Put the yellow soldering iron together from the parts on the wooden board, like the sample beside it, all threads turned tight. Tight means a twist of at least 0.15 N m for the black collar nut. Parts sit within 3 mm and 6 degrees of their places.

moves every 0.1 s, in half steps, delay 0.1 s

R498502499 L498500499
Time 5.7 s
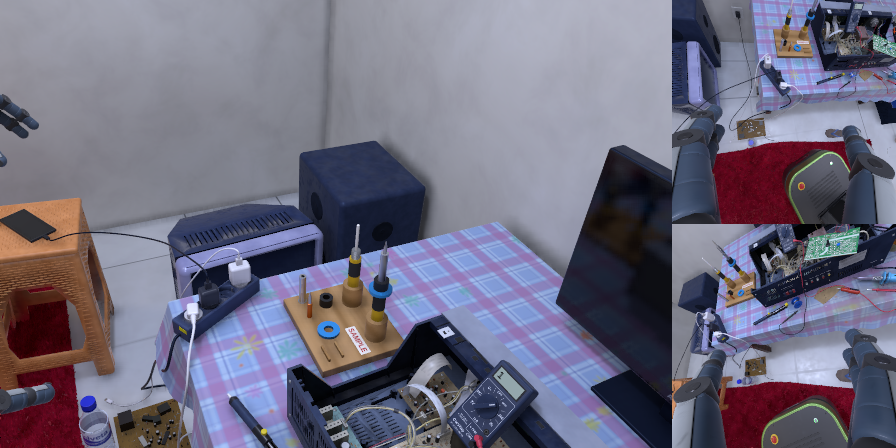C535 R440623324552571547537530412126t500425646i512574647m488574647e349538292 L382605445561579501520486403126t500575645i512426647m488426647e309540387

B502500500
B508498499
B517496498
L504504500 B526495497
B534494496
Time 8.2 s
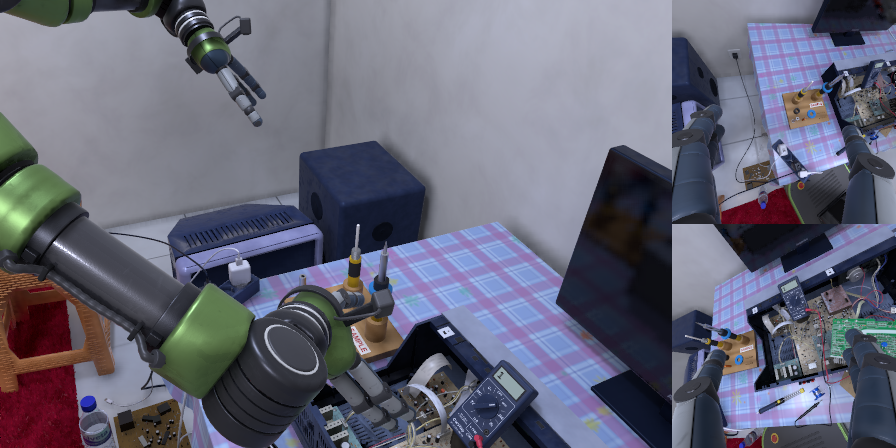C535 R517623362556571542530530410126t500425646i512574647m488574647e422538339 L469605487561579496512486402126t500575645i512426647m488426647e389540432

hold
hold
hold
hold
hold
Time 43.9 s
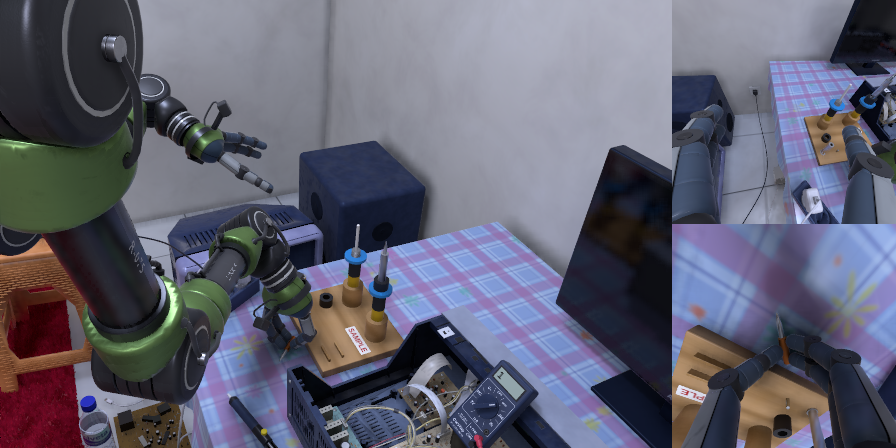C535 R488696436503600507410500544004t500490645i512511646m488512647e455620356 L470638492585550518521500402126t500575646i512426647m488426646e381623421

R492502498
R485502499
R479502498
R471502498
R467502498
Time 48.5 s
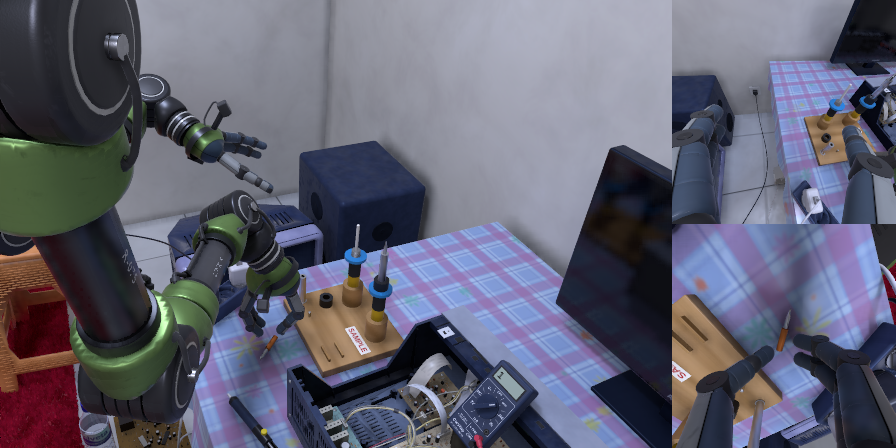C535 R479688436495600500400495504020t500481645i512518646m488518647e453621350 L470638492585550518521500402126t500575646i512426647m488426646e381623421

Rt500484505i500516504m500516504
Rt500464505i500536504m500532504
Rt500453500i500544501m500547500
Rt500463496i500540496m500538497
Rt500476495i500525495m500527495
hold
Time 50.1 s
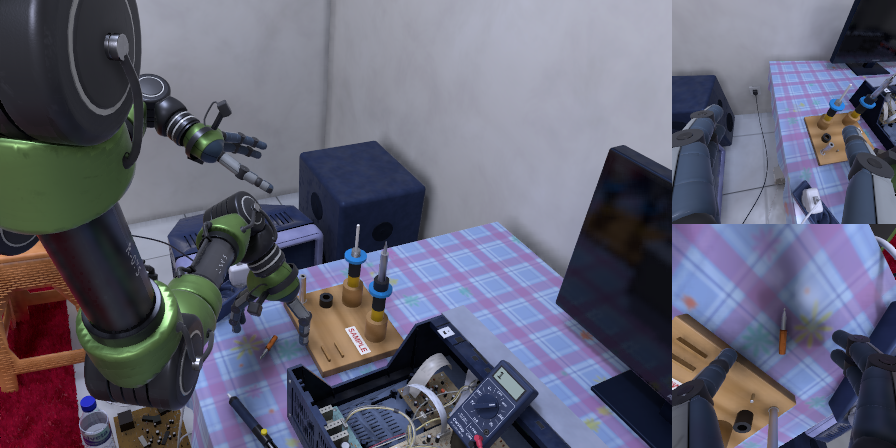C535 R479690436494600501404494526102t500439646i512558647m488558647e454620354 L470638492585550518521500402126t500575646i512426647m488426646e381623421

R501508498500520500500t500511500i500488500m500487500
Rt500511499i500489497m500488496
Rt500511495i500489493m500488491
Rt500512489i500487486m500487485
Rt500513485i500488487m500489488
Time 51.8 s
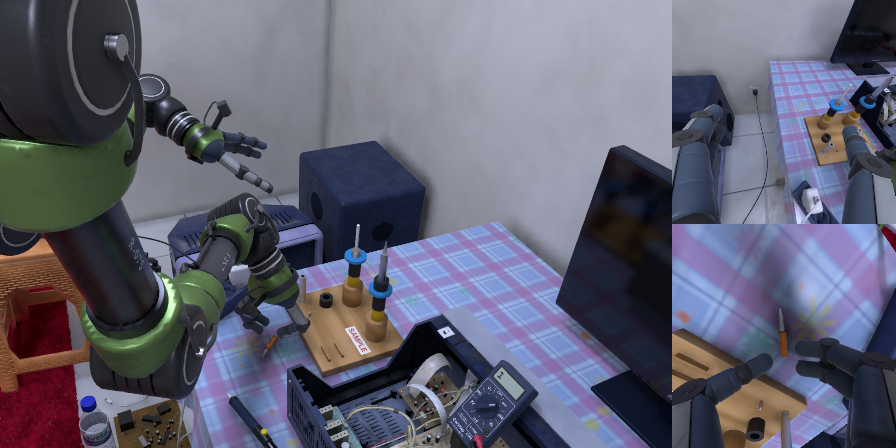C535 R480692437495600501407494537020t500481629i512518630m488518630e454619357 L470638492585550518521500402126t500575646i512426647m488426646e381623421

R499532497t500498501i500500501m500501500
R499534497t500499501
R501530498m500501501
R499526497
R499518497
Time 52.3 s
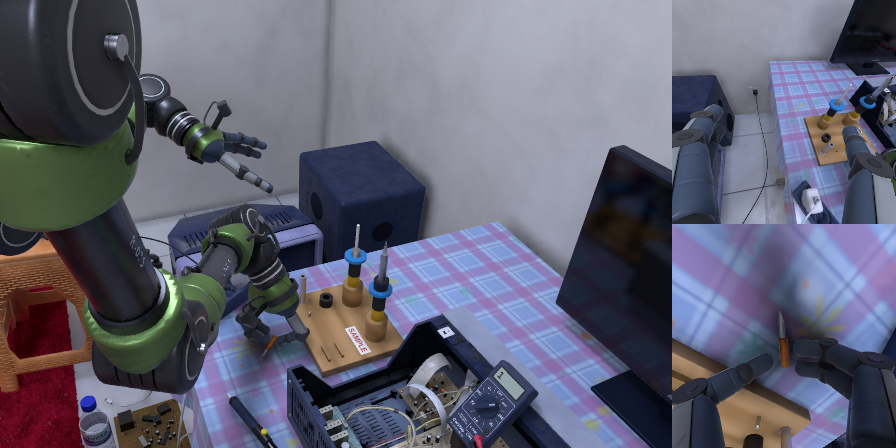C535 R480698437495600501407494537020t500481629i512518631m488518630e454619358 L470638492585550518521500402126t500575646i512426647m488426646e381623421

R499510497
R499506497
hold
Rt500504501i500495500m500495500
Rt500504501
Rt500504501i500495500m500495500
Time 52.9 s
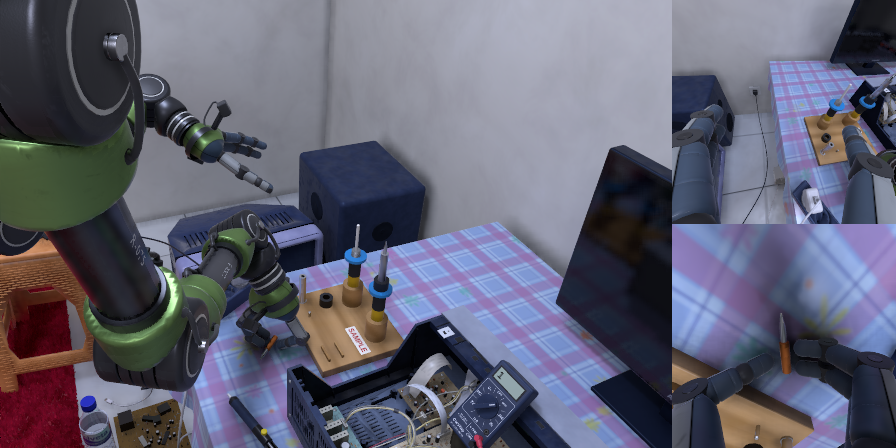C535 R480700437495600501407495537018t500482629i512517631m488518631e454619359 L470638492585550518521500402126t500575646i512426647m488426646e381623421

Rt500504501i500494500m500495500
Rt500504501i500495500m500495500
Rt500504501i500494500m500495500
Rt500499500i500499499m500497499
Rt500502498i500498498
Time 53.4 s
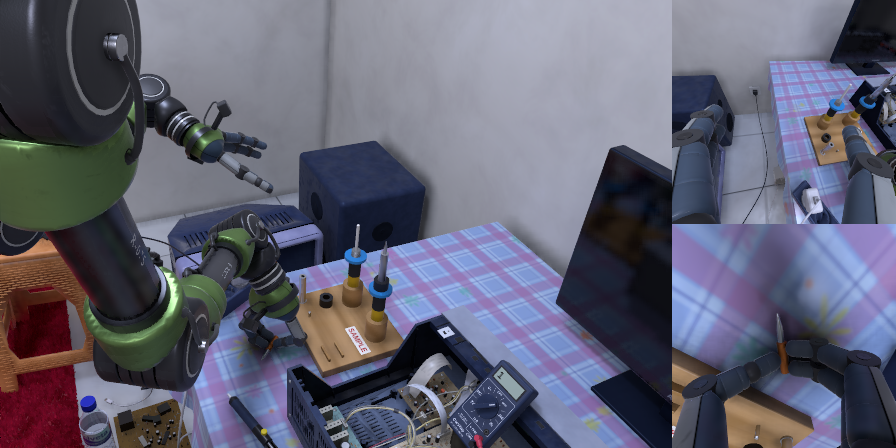C535 R480700437495600501407495537005t500488629i512510631m488511631e454619359 L470638492585550518521500402126t500575646i512426647m488426646e381623421

R499504497t500503498i500497498m500498498
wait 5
R499500497
hold
R499498497
hold
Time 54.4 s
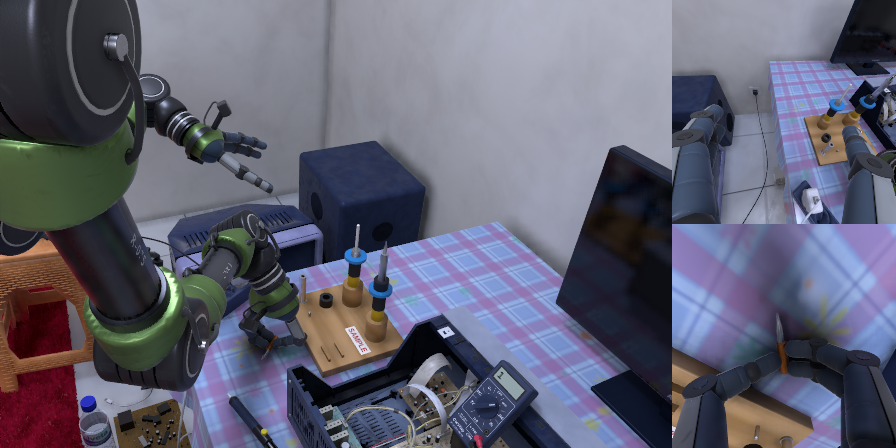C535 R480700437495600501407494537004t500489629i512510631m488510630e454619359 L470638492585550518521500402126t500575646i512426647m488426646e381623421

R499498497
R499498497
hold
R499498497
R499498497m500497499
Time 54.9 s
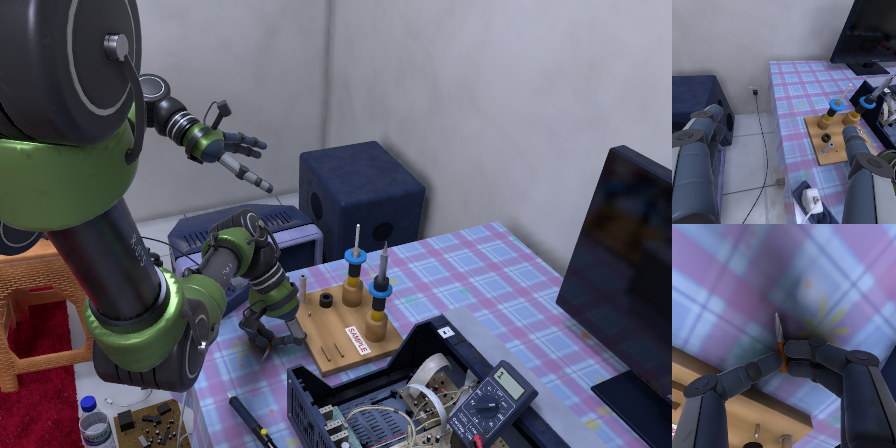C535 R480700437495600501407494537003t500490629i512509631m488510630e454619359 L470638492585550518521500402126t500575646i512426647m488426646e381623421

Rt500503498i500497498
R499496497t500504498i500496498m500497499
hold
Rt500504498i500495497m500496498
R501498498t500505498
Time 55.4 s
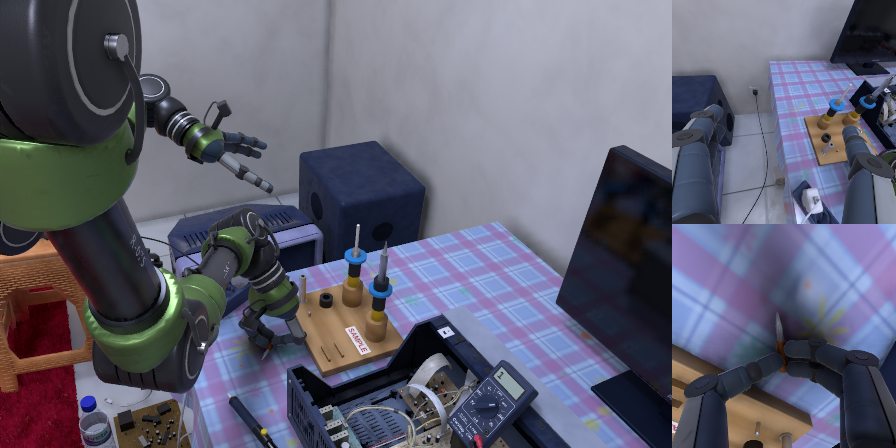C535 R480699437495600501407494537001t500491628i512509631m488509630e454619358 L470638492585550518521500402126t500575646i512426647m488426646e381623421

R501496498i500494497m500495498
R500494500t500506497m500495497
R498490499
R499486497
R499486497
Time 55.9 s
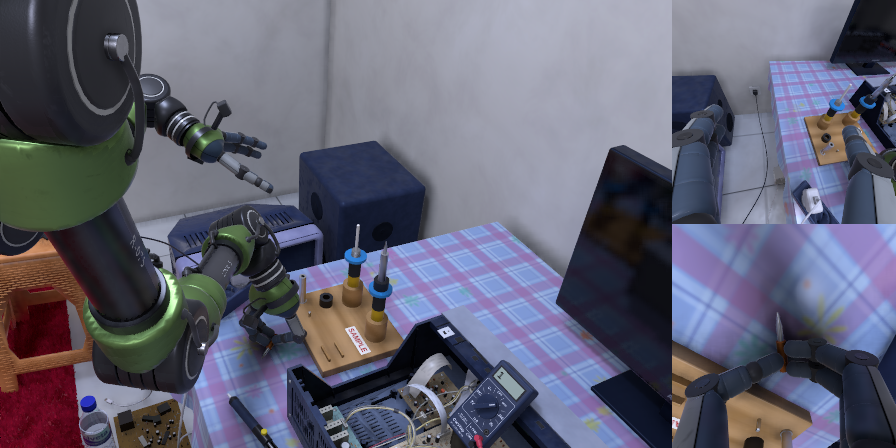C535 R480698437495600501407494537001t500491628i512509631m488509631e454619358 L470638492585550518521500402126t500575646i512426647m488426646e381623421

R499490497
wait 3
Ri500493496m500494497
R499500497
hold
hold
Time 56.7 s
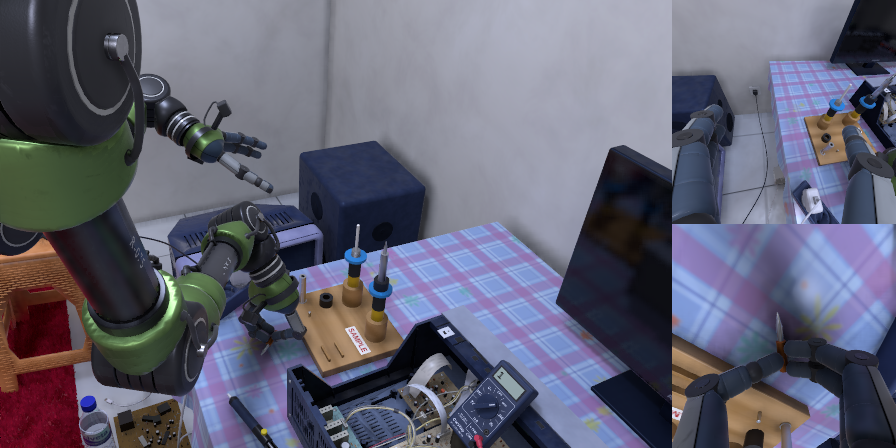C535 R480696437495600501407494537001t500491628i512509631m488509631e454619358 L470638492585550518521500402126t500575646i512426647m488426646e381623421

R499498497
R499494497
R499486497
R499478497
R500470500501498498500
R502464501499496497500
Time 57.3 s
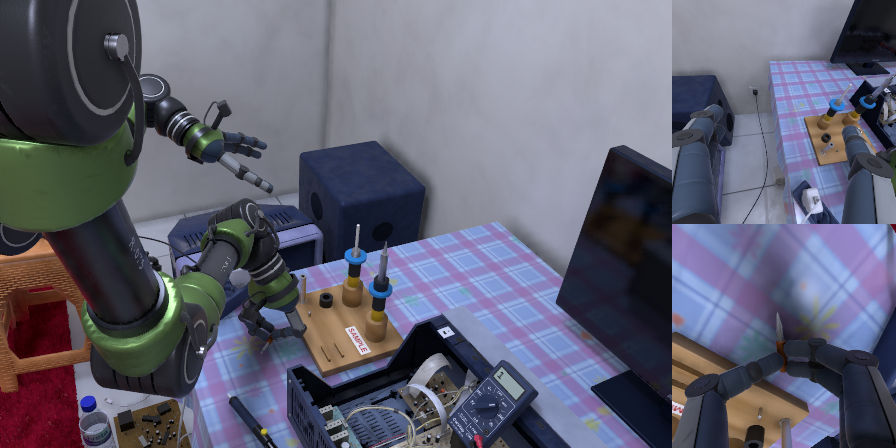C535 R480695436495600501407494537001t500491628i512509631m488509631e454619357 L470638492585550518521500402126t500575646i512426647m488426646e381623421

R507460504499488493500
R513458509498480490500
R520458513497468485500
R523460517494462481500
R525462518493458478500
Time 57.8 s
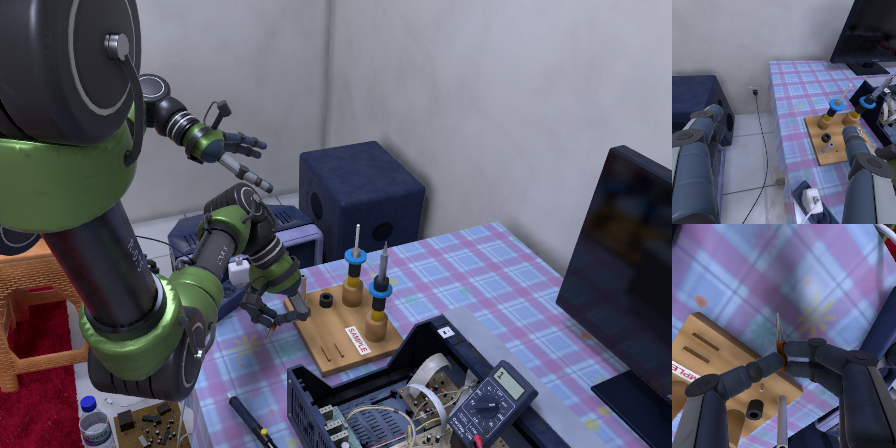C535 R481687438498600501405498530001t500491628i512509631m488509631e454620356 L470638492585550518521500402126t500575646i512426647m488426646e381623421

R524464519493456476500
R526464518491456475500
R525464518489458474500
R525464518489458474500
R525466518487460473500
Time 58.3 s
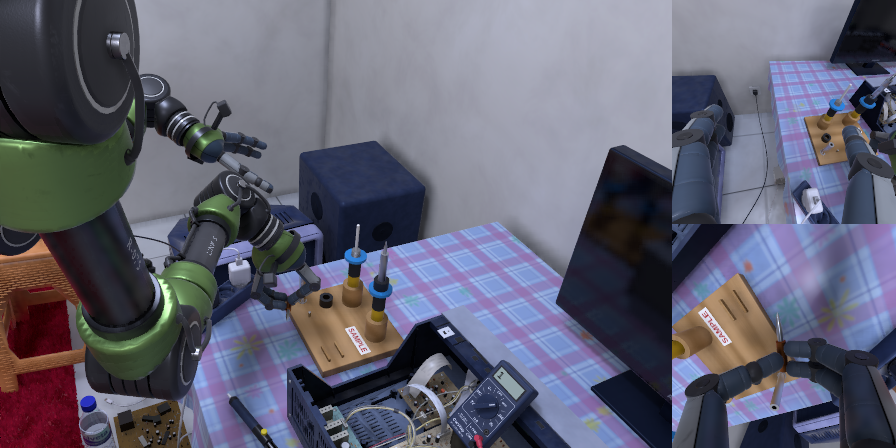C535 R487678442516599496401516497001t500491628i512509631m488509631e453620356 L470638492585550518521500402126t500575646i512426647m488426646e381623421

R525466518485460472500
R523468517485462472500
R523468517484462471500
R523468517483462473500
R523468517481464472500
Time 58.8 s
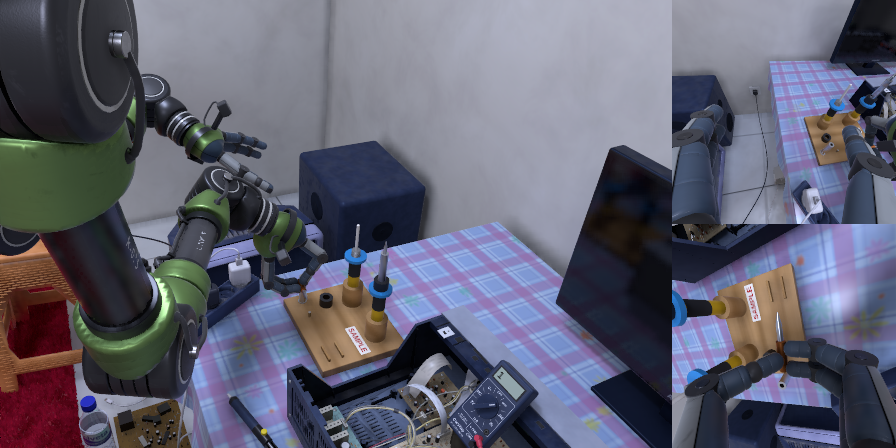C535 R493671446536593494411532468001t500491628i512509631m488509631e452620356 L470638492585550518521500402126t500575646i512426647m488426646e381623421

R523468517482464470500
R521468516480466469500
R522470514480466469500
R522470514478466468500
R522472514478466468500
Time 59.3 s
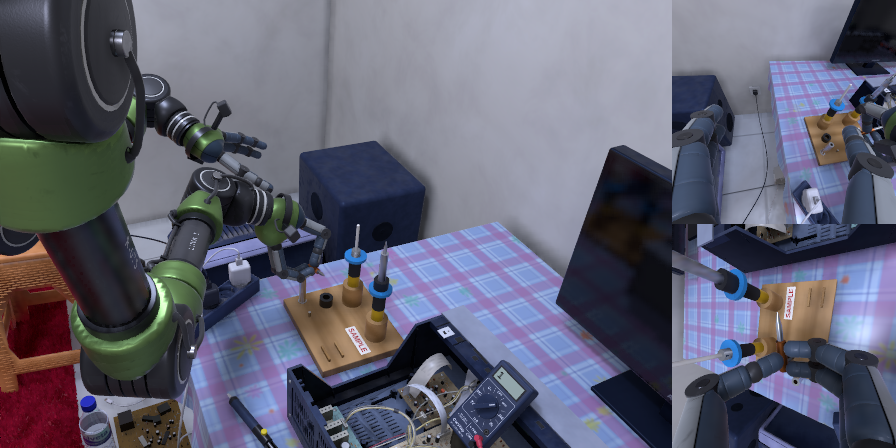C535 R498664450556583493430543443001t500491628i512509631m488509631e451620356 L470638492585550518521500402126t500575646i512426647m488426646e381623421

R519472515479468466500
R520472513479470466500
R520472513478470465500
R522472514477470467500
R522472514477472467500
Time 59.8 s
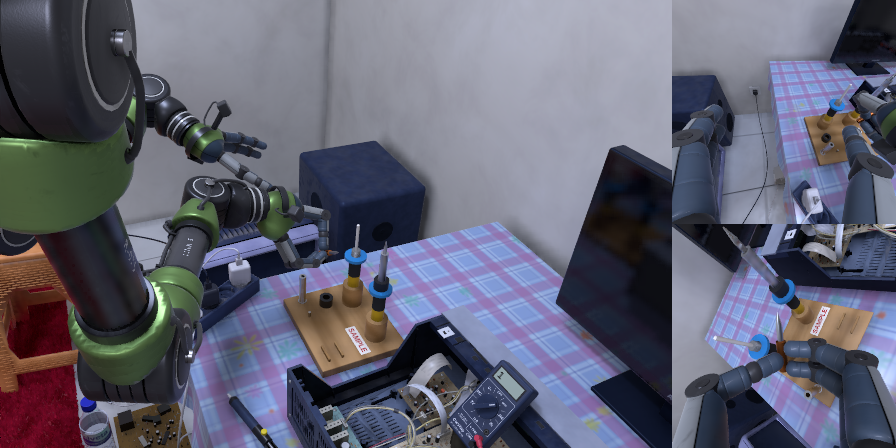C535 R503658453575567496456545423001t500491628i512509631m488509631e451620354 L470638492585550518521500402126t500575646i512426647m488426646e381623421

R522472514478472465500t500505498m500494496
R520472513476472465500
R520474513476472465500
R521474511476474465500
R521474511477474463500
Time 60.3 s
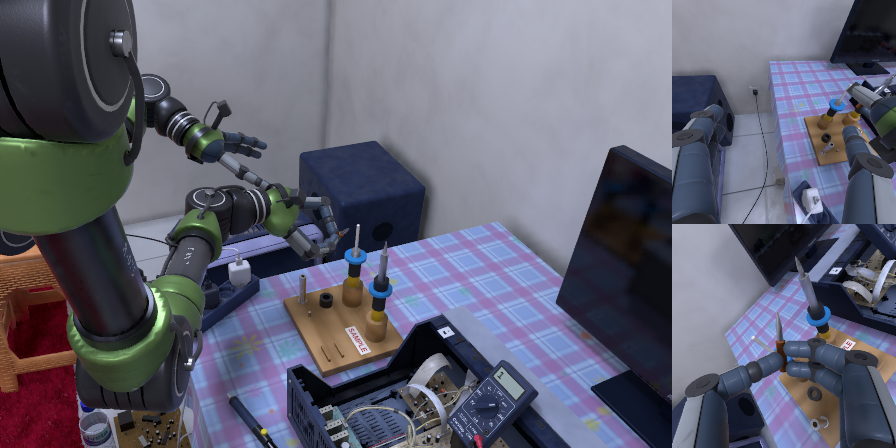C535 R507652457587549502480539410001t500491629i512508631m488509631e451621352 L470638492585550518521500402126t500575646i512426647m488426646e381623421

R521474511477474463500
R523474512477474463500
R523474512477476463500
R523474512477476463500
R521474511477476463500
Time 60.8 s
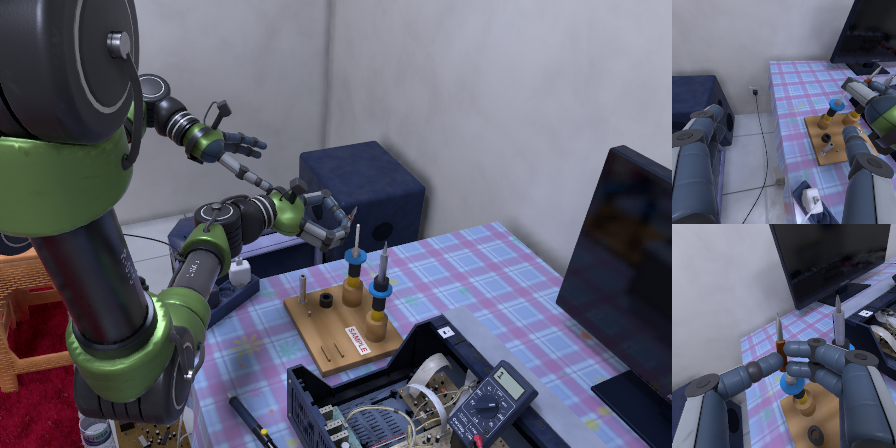C535 R513646460596524513508524403001t500491629i512508631m488509631e452621349 L470638492585550518521500402126t500575646i512426647m488426646e381623421

R521474511477476463500
R518480509479480466500
R517488507483482473500
R510502503488488480500
R506510501
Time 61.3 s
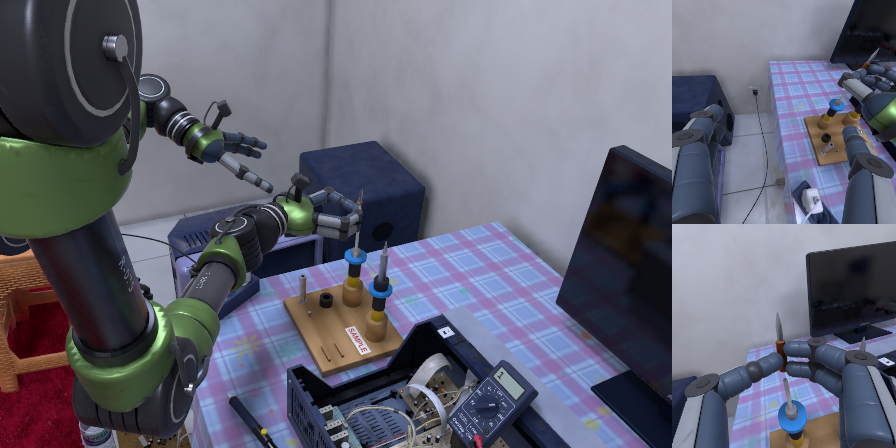C535 R517641463597503526526504404001t500491629i512508631m488509631e453622347 L470638492585550518521500402126t500575646i512426647m488426646e381623421

R501514498
R500512500
R499508497
hold
hold
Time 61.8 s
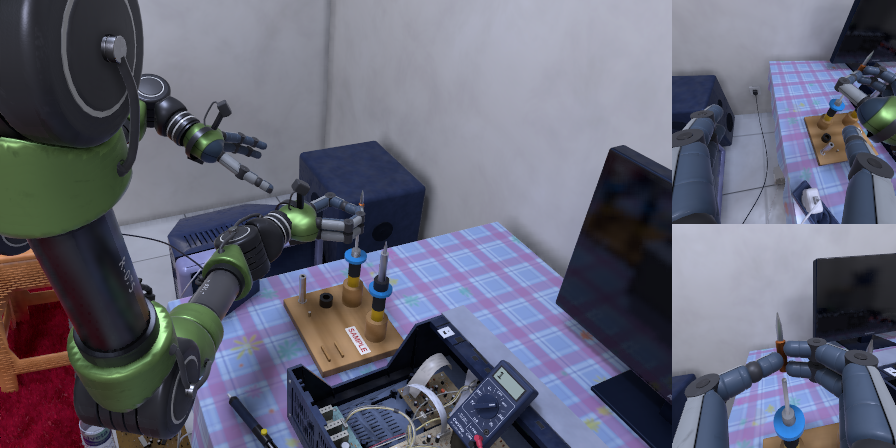C535 R518643464596499529529500404001t500491629i512508631m488509631e454622347 L470638492585550518521500402126t500575646i512426647m488426646e381623421

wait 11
R498498499
hold
hold
hold
R497500496 Lt500496500i500504500m500505500
R496500498 Lt500488500i500512500m500512500
R495502497 Li500512500m500512500
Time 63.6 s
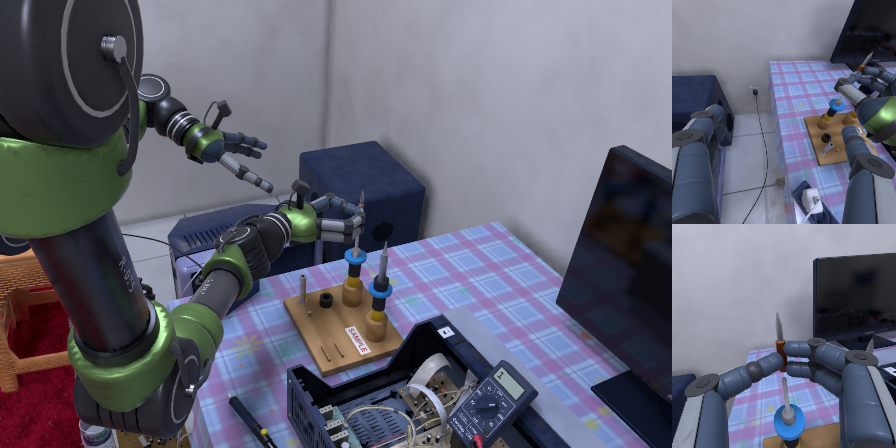C535 R518643464596499529529500404001t500491629i512508631m488509631e454622347 L470638492585550518521500402126t500574646i512427647m488427647e381623421

R495506497499500497500 Lt500489500i500511500m500511500
R496510498 Lt500489500i500511500m500511500
R496514498 Lt500489500i500511500m500511500
R498516499500500500500 Lt500489500i500511500m500511500
R499518497 Lt500491500i500504500m500504500
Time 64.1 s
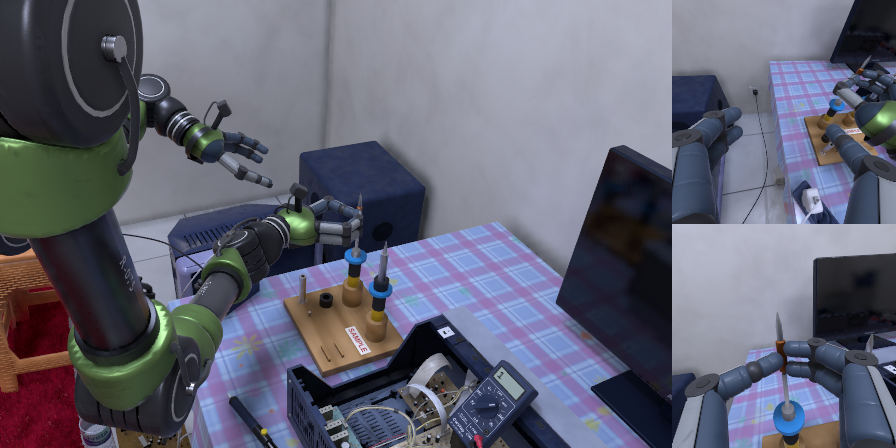C535 R517645464596498529529499404001t500491629i512508631m488509631e454622347 L470638492585550518521500402090t500554646i512448647m488448647e381623421

R499524497 Lt500496500i500504500m500505500
R499528497 Lt500497500i500504500
R499532497 Li500503500
R498532499 Li500502500
R499526497 Lt500498500i500502500m500502500
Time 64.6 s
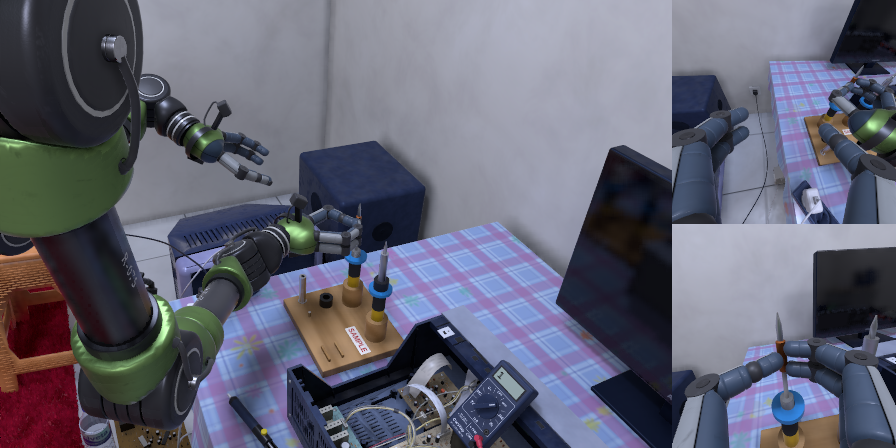C535 R517650464596498529529500404001t500491629i512508631m488509631e454621349 L470638492585550518521500402077t500548646i512454647m488454647e381623421

R497518496 Lt500499500i500501500m500501500
Lt500497500i500502500m500503500
Lt500500499i500500499m500499500
Lm500499500
Lt500501500i500499500m500499500
hold
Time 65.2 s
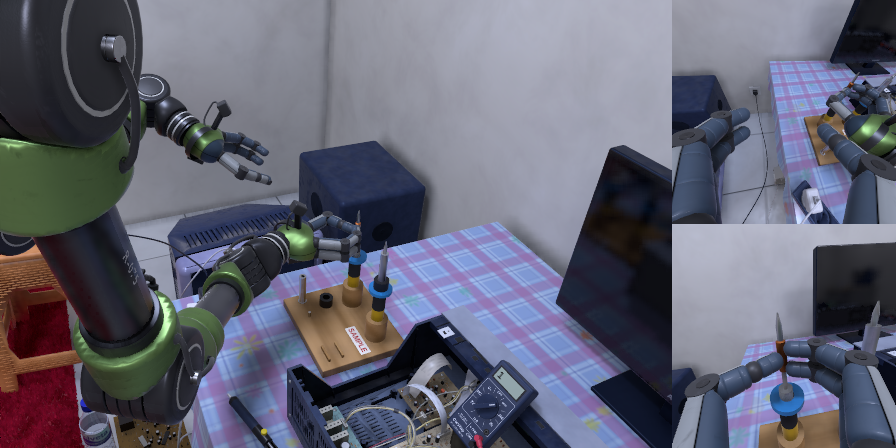C535 R517653464596498529529500404001t500491629i512508631m488508631e454621350 L470638492585550518521500402074t500546645i512455646m488455647e381623421

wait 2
Rt500504498i500495497m500496497
Rt500501499i500498499m500499499
Rt500499500i500501500m500501500
Rt500498500i500502500m500502500
Rt500491501i500509501m500509501
Rt500489501i500512500m500512500
hold
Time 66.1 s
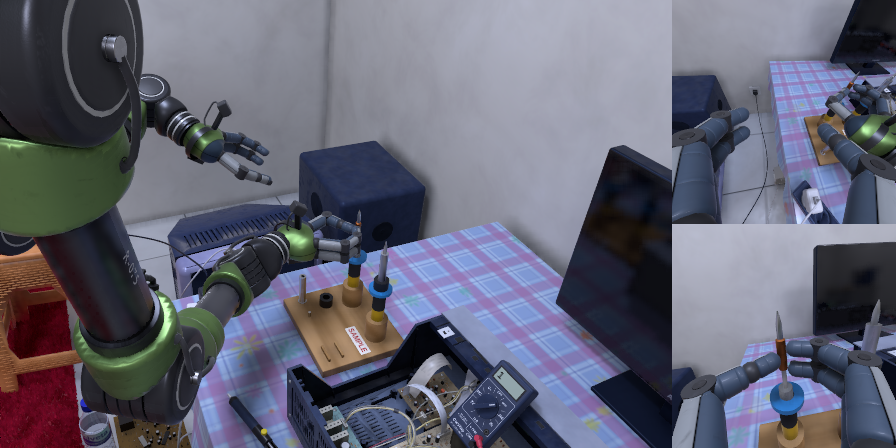C535 R517653464596498529529499404006t500488629i512511631m488511631e454621350 L470638492585550518521500402075t500546646i512454647m488455647e381623421

Rt500495500
Rm500502500
Rt500499500
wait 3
R499498497
R498496499
R496496498
R492496498
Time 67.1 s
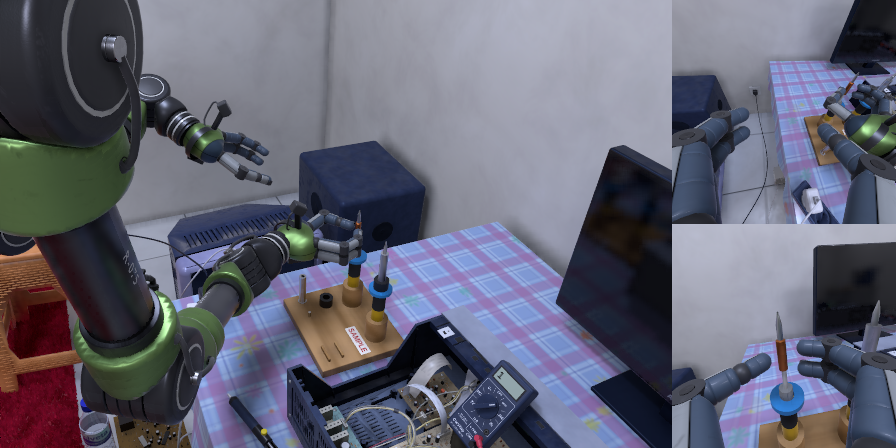C535 R517653464596498529529499404025t500479630i512521631m488520630e454621350 L470638492585550518521500402075t500546646i512454647m488455647e381623421

R480498494
R466498491
R453502486
R448504484
R454504485
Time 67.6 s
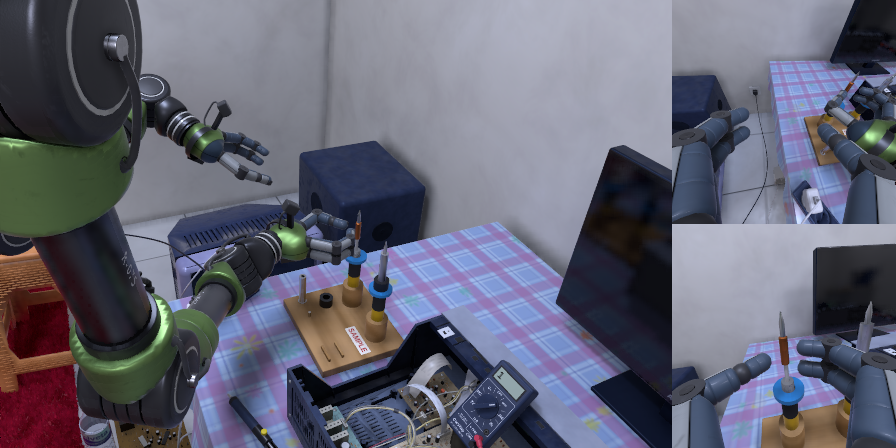C535 R513652463596498529529500404025t500479630i512521631m488520630e453621349 L470638492585550518521500402075t500546646i512454647m488455647e381623421

R465502488
R480502491
hold
hold
hold
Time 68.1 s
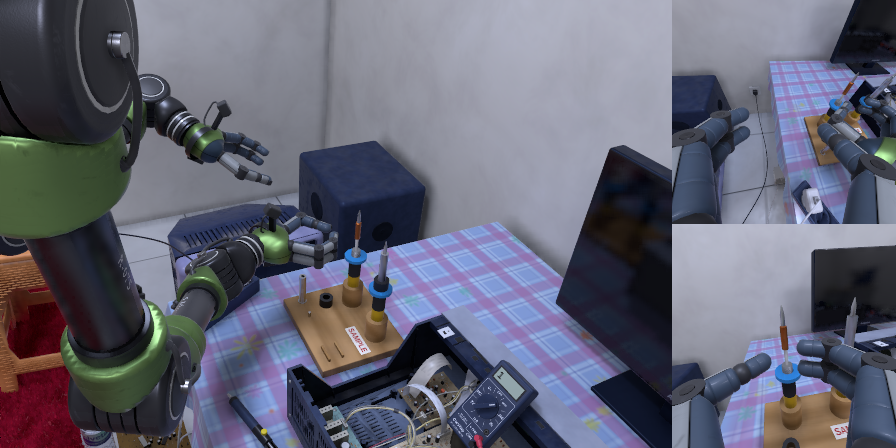C535 R506653461596498529529500404025t500479630i512521631m488520630e452622346 L470638492585550518521500402075t500546646i512454647m488455647e381623421

Rt500499500
Rt500493506i500506506m500506506
Rt500476516i500522515m500523516
Rt500458517i500541517m500541517
Rt500458510i500545509m500546509
Ri500532501
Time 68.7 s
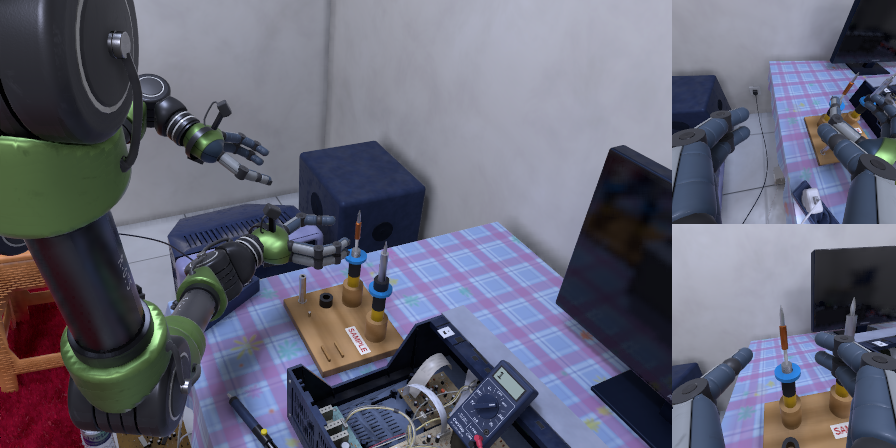C535 R506653461596498529529499404085t500448647i512550648m488550648e452622346 L470638492585550518521500402075t500546646i512454647m488455647e381623421

Rt500486498i500516498m500516498
Rt500493499
Rt500496499
Lt500496500i500504500m500504500
R499500497503500504500 Lt500488500i500512500m500512500
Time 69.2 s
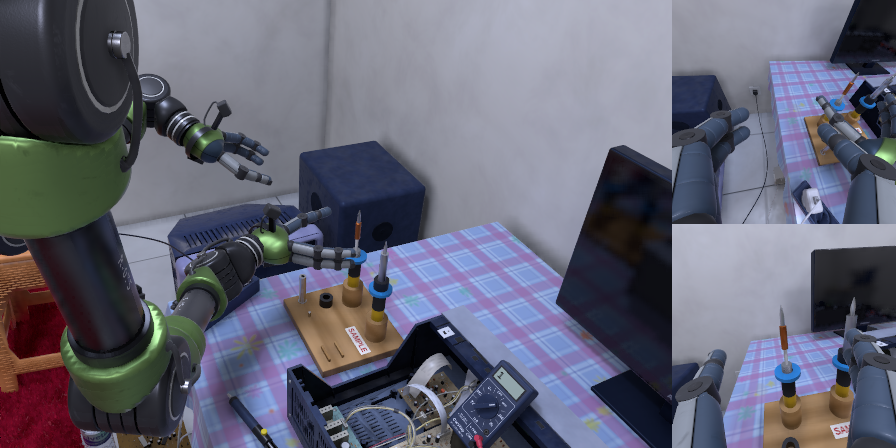C535 R506653461596498529529499404126t500425646i512574647m488574647e452622346 L470638492585550518521500402075t500546646i512454647m488455647e381623421

R497500496506502510500t500504500i500496500m500496500 Li500512500
R496498495512504520500t500512500i500488500m500488500 Lt500488500i500512500m500512500
R496498495518506530500 Lt500496499i500503499m500503499
R496498495522506536500t500510499i500490499m500489499 Lt500488497i500509498m500509498
R494498494524508540500t500510499i500490499m500489499 Lt500498500i500501500m500502500
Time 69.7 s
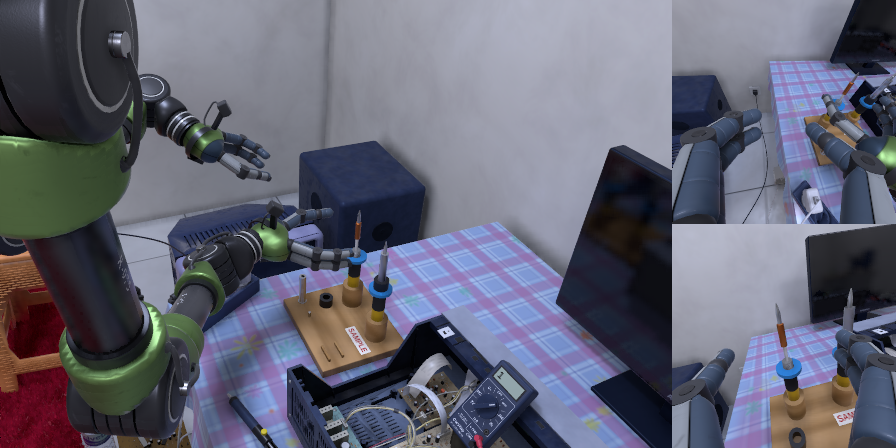C535 R506653460596508527526509404109t500436646i512563647m488563647e452622346 L470638492585550518521500402048t500533645i512468646m488468646e381623421

R495498493525508543500t500511500i500489500m500489500 Lt500491498i500507499m500507499
R495498493527508544500t500512500i500488500m500488500 Lt500502501i500500501m500500501
R497498494527508544500t500512500i500488500m500487500 Lt500502501
R497500494528510542500t500512500i500488500m500488500
R497500494526510541500t500512500i500488500m500488500
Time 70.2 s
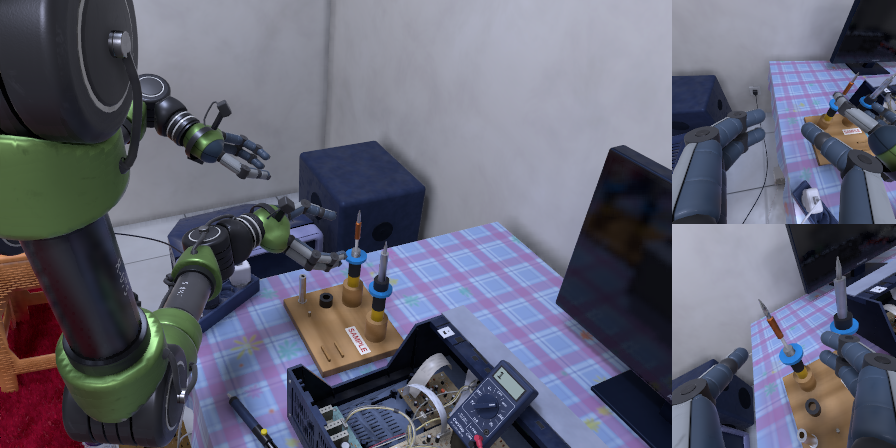C535 R505654460591532525515533407076t500453646i512546647m488545646e451622344 L470638492585550518521500402040t500529645i512471646m488472646e381623421

R496500491526510541500t500512500i500488500m500488500
R496500491526510541500t500512500i500488500m500488500
R497498494528510542500t500512500i500488500m500488500
R497498494528510542500t500512500i500488500m500488500
R498500492528510542500i500492500m500493500
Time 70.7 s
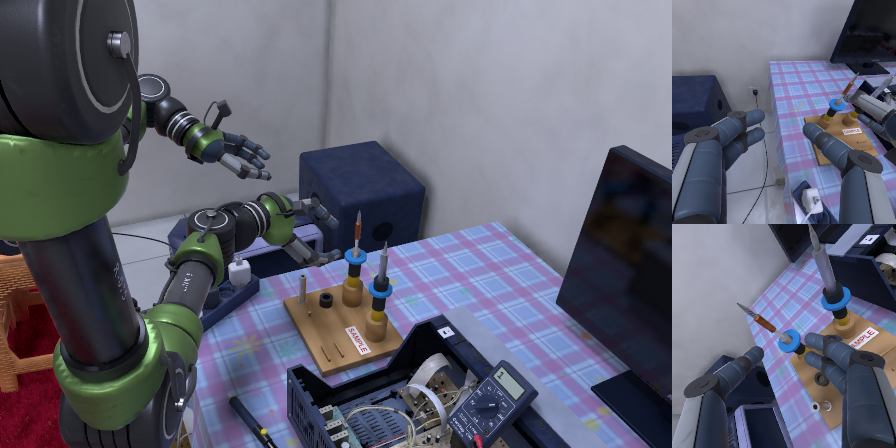C535 R504654459581553527496551414041t500471646i512529647m488528647e452622341 L470638492585550518521500402042t500530646i512471646m488471647e381623421

R498502492529510540500t500507498i500495499m500495499
R498502492529512540500t500503500i500497500m500497500
R498500492529512540500t500505499i500496499m500496499
R498500492529512540500t500513496i500490497m500490497
R498500492529512540500t500501500i500499500m500499500
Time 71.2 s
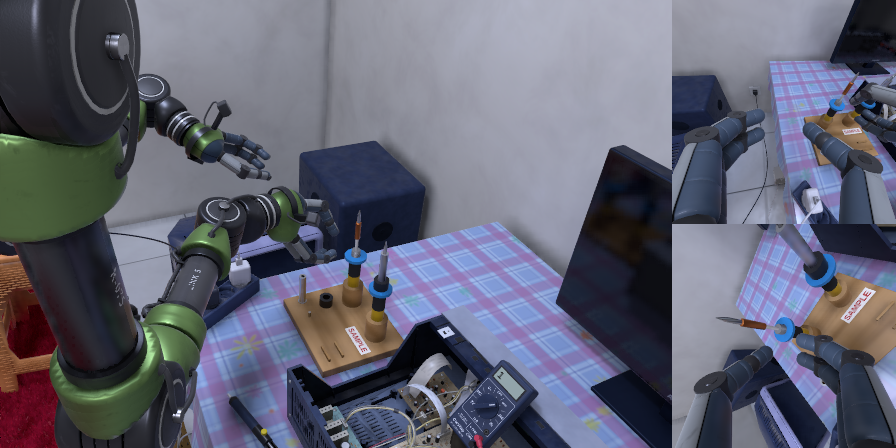C535 R504654457565568533473562427023t500480645i512521646m488520646e452623339 L470638492585550518521500402042t500530646i512471646m488471647e381623421

R498502492529512540500t500507498i500494499m500494499
R498502492527512539500t500494503i500502502m500503502
R498502490527512539500
R498502492529512540500t500494502i500503501
R498502492530514538500
